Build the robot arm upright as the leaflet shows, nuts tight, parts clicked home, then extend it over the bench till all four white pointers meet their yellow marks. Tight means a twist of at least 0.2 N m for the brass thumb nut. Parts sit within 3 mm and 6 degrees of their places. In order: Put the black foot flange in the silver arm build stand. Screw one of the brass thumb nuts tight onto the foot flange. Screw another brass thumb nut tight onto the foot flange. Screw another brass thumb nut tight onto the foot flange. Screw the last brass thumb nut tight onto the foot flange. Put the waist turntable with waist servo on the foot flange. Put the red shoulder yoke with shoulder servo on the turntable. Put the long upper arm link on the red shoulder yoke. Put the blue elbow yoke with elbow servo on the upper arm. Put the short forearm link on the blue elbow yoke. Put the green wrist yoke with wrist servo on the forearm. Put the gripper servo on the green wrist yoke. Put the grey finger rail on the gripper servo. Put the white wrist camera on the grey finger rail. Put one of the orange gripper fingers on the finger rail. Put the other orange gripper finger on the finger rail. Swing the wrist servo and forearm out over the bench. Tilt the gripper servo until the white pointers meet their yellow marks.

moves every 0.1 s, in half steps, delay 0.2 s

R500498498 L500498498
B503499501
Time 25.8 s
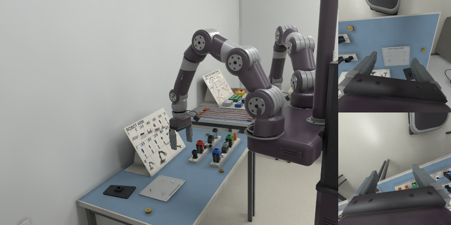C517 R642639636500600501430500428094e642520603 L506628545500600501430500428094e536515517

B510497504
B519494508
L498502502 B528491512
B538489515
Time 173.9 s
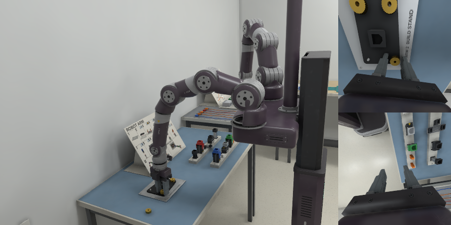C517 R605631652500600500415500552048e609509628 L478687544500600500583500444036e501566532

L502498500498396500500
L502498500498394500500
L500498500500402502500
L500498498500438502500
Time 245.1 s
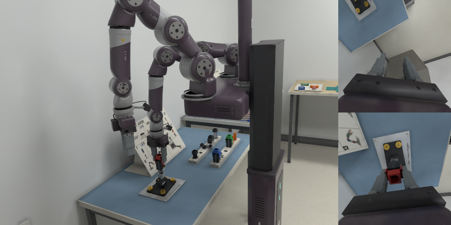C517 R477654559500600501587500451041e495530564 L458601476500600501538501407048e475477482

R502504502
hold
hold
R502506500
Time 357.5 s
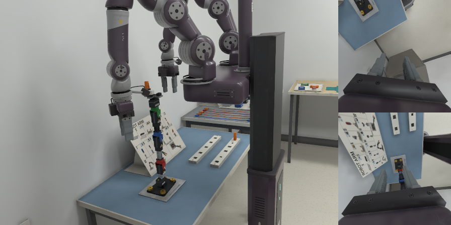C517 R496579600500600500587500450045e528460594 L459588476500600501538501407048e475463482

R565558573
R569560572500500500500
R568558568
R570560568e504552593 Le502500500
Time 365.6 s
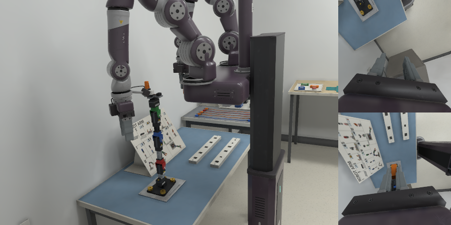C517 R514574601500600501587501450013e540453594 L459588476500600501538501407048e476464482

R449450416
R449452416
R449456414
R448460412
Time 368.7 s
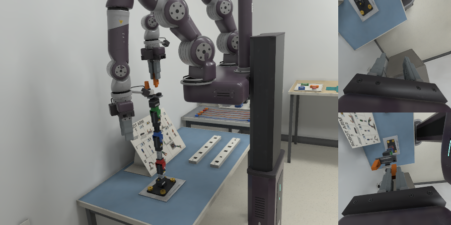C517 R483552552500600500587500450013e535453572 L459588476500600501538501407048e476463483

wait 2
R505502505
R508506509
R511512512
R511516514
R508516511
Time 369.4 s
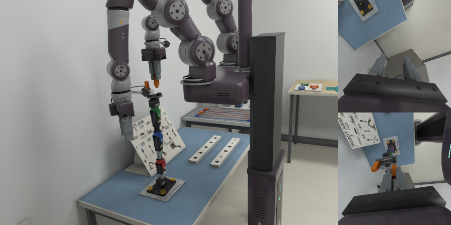C517 R483553553500600500587500450013e535453572 L459588476500600501538501407048e476463483

R505518505
R504520501
R504520501
R502516502
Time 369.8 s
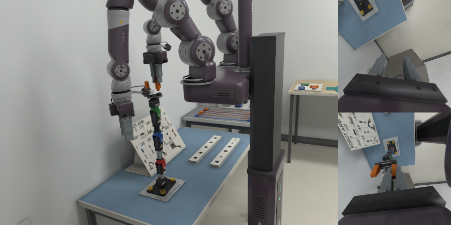C517 R484557555500600500587500450013e534454572 L459588476500600501538501407048e476463483

R504512501
hold
hold
R502498502
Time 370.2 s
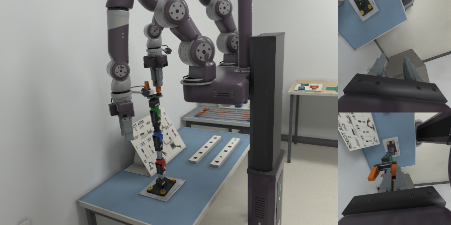C517 R484561555500600500587500450013e532456571 L459588476500600501538501407048e476463483

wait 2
R502502502
R504506501
R504512501
R504514501
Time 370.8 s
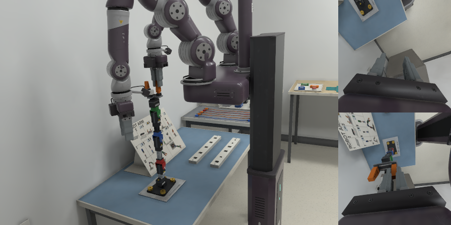C517 R484561555500600500587500450013e532456571 L459588476500600501538501407048e476463483

R504518501
R503522504
hold
hold
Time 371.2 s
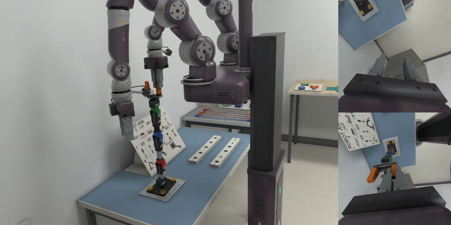C517 R484562554499600500587501450013e531456571 L459587476500600501538501407048e476463482

hold
R503512504
R503504504
R501498504
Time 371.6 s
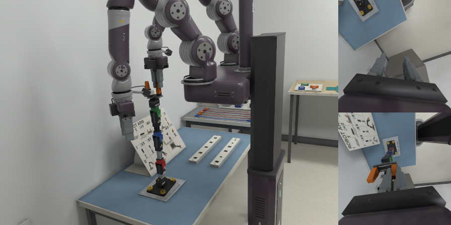C517 R484562554499600500587501450013e531456571 L459588476500600501538501407048e475464482

R502492502
R502492502
hold
hold
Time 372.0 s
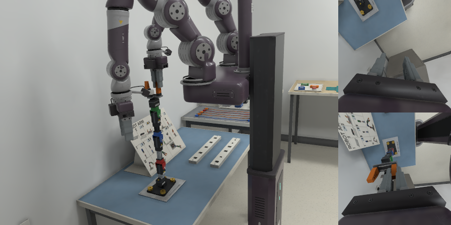C517 R484562555500600500587500450013e531456571 L458588476500600501538501407048e476464483

hold
R504494499500500500524
R504496501
R504498501
R504500501
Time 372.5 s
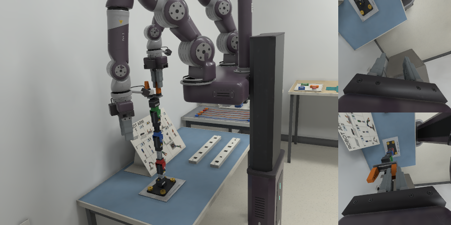C517 R484562555500600500587500450015e531456571 L458587476500600501538501407048e476463483

R505490503
R508482509
R517482523
R526488540
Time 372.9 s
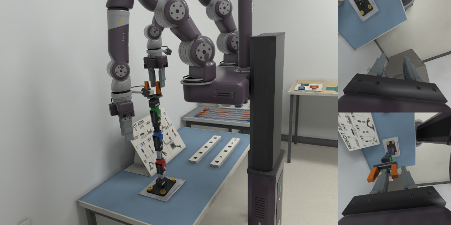C517 R484561555500600500587500450037e532456571 L459588476500600501538501407048e476463483

R536494560
R543498573
R545500577
R544502571
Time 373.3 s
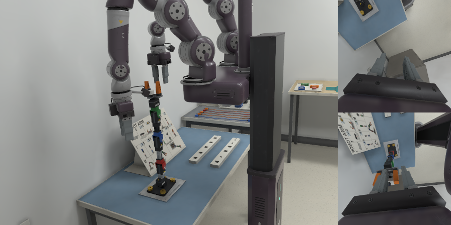C517 R489558563500600500587500450037e537452576 L459588476500600501538501407048e476463483

R532500551
R520500531
R511500514
hold
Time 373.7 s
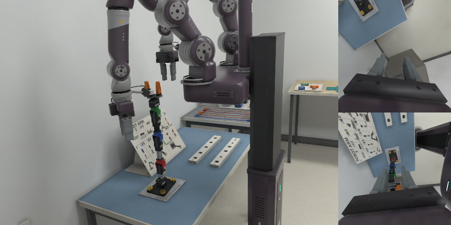C517 R497559577500600499587500450037e543450582 L459587476500600501538501407048e476463482

R503498504
hold
hold
B494498500
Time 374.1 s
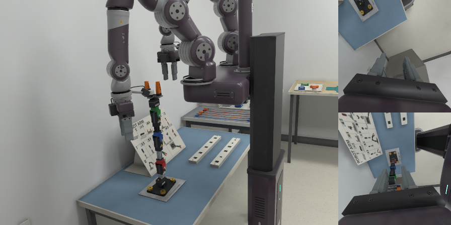C517 R498559578500600500587500450037e543449583 L458588476500600501538501407048e476464482

B485494500
B474490500
B463487500
B454484500
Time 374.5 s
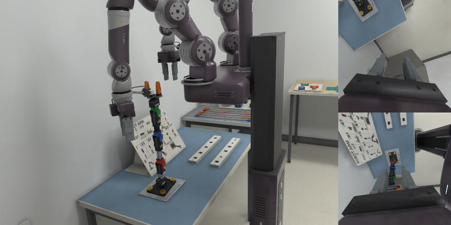C517 R499559578501600500587499450037e546449582 L460588476500600501538500407048e479463482

B447481499
B441478499
B438477500
B437477500
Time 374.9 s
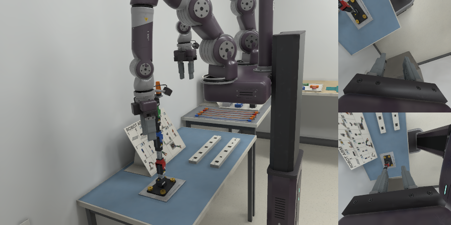C517 R521559575500600500587500450037e567449579 L481587472500600501538501407048e498463479

B438478500
B442479499
B446480499
B453483500
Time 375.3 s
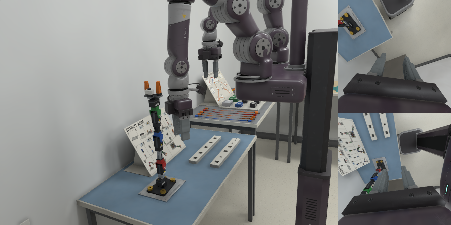C517 R548559570500600500587500450037e593449574 L509587467500600501538501407048e525463474

B461486500
B471489500
B482493500
hold
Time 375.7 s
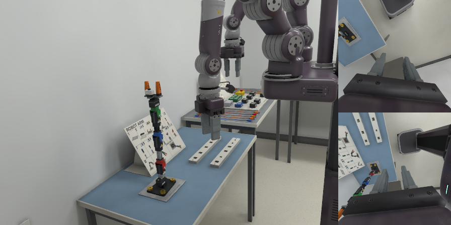C517 R571558566500600500587500450037e615449570 L531587464499600501538501407048e547464470

hold
hold
hold
hold
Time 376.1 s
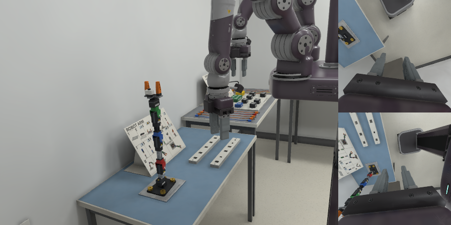C517 R575559566500600500587500450037e620449570 L535587463500600501538501407048e552464470

hold
hold
hold
hold
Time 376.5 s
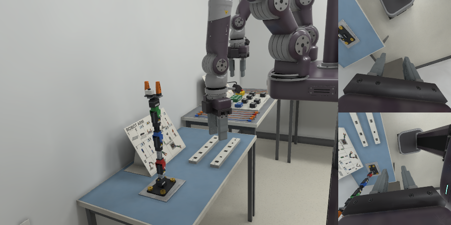C517 R574559566500600500587500450037e620449570 L535588463500600501538501407048e552463470

R500500502 L500500502
R502508502e500510500 L502508502e500510500
R504524501e500524500 L504522501e500524500
R504538501e498538500 L504536501e500538500
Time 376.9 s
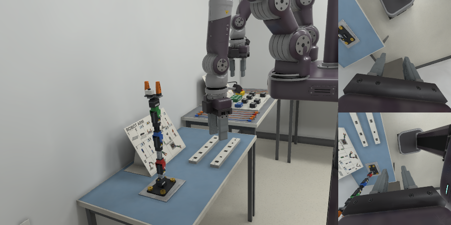C517 R574559566500600500587500450037e620449570 L535588463500600501538501407048e552464470

R504548501e494546499 L502548502e495548497
R502552502e494546499 L502550502e493550497
R502546502e498544500 L502544502e498546498
R502540502e502542500 L502540502e500542500
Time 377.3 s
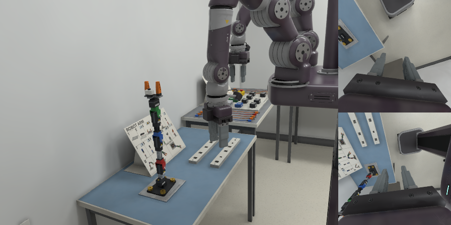C517 R575567566500600500587500450037e619456570 L535595463500600501538501407048e551471469

R502538502e502542500 L504540501e500542500
R502540502e500542500 L504540501e500542500
R502540502e500542500 L502538502e502540500
R502536502e504540501 L502534502e507538503
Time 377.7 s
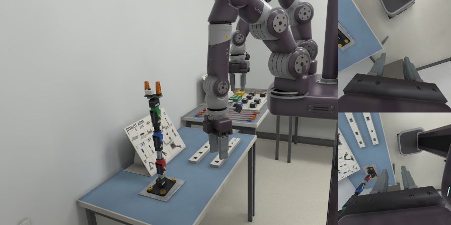C517 R574576566500600500587500450037e619466570 L535605463500600501538501407048e551481469

R502520500e510530500 L502520500e511524504
R504506501 Le506510501
L502498502
hold
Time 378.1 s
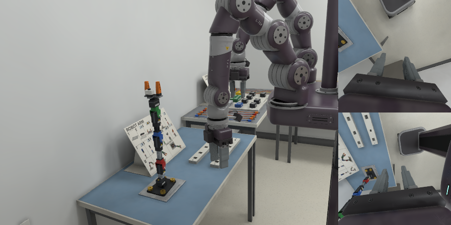C517 R574584566500600500587500450037e620474570 L535612463500600501538501407048e552488470

hold
hold
L492502502499502504524
L478508504496506509500
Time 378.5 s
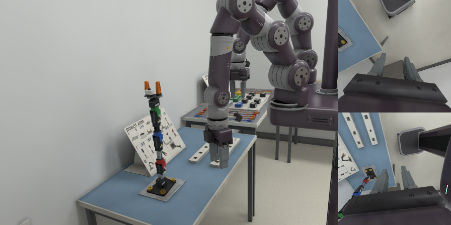C517 R575584566500600500587500450037e620474570 L535612463500600501538501407048e552488470

L457514510493510516500
Re500498500 L438520516490514522500e482524522
L431520522489516527500
L426518531490516531500
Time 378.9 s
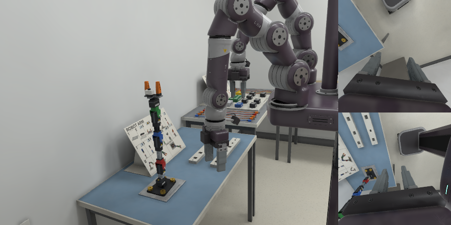C517 R575584566500600500587500450037e620474570 L530614464494600498534500406072e549490471

L426514537492518532500
L427514543494518532500
L430510546494518534500
L433506552494518534500
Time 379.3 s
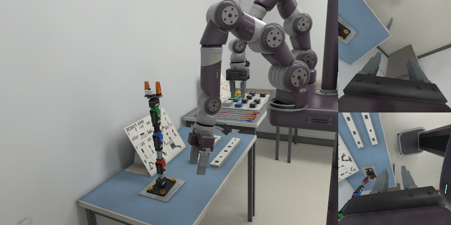C517 R574584566500600500587500450037e620474570 L514619469473596493522499403072e544496477

L438502557496520533500
L442500560498520533500
L449496565499518535500
L452494568501518535500
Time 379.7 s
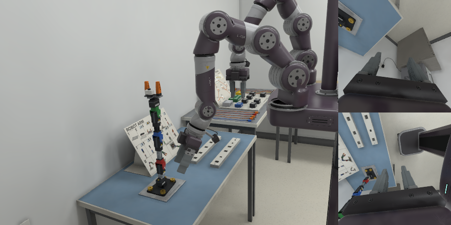C517 R574584566500600500587500450037e620474570 L499621480451587494509498400072e538503485

L459492573501520535500
L464488576503520534500
L472484579505520534500
L478484578504520532500
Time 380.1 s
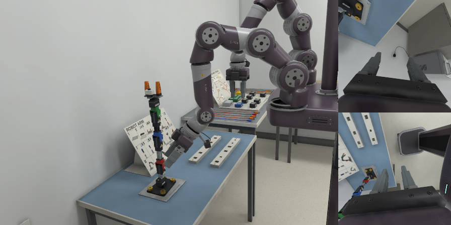C517 R574584566500600500587500450037e620474570 L488620494432573501496498400072e535510493

L485482580506520531500
L492480583506520533500
L500476582508520533500
L507474580510520533500
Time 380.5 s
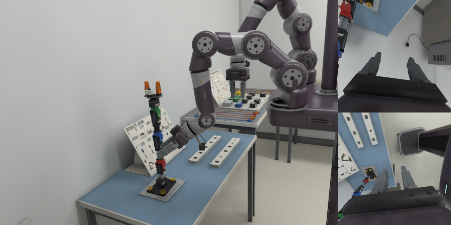C517 R574584566500600500587500450037e620474570 L483617511418556514483498402072e533517502

L514474581510520533500
Re500498500 L521472577512518530500e543538532
L529472576512518530500
L536468572514520530500
